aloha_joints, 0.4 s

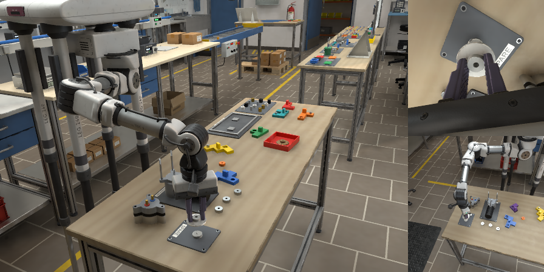R joints 63 98 -104 86 99 -77 -122, 773 -209 66, -1 -1 -100, -60 -80 1, 23. Torso joints 665. Base. Camera 1315 -788 628, -60 70 -39, 76 64 -4
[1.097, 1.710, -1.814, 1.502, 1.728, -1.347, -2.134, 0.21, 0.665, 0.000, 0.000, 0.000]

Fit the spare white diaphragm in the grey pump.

[1.252, 1.865, -1.687, 1.824, 1.831, -1.400, -1.974, 0.16, 0.664, 0.000, 0.000, 0.000]
